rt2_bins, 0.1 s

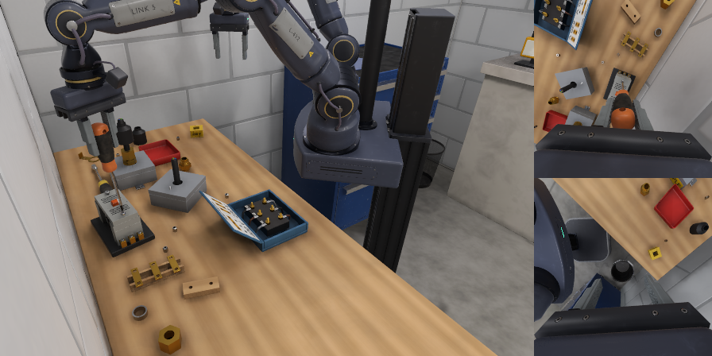R 401 -39 1143, 0 0 -100, 100 5 0, 76. L 491 539 1104, 0 -1 -100, 39 92 -1, 33. Base. Camera 51 1092 1425, 17 -83 -53, -98 -20 0

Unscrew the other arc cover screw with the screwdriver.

0 128 128 128 128 128 128 80 128 128 124 128 127 92 255 128 128 128
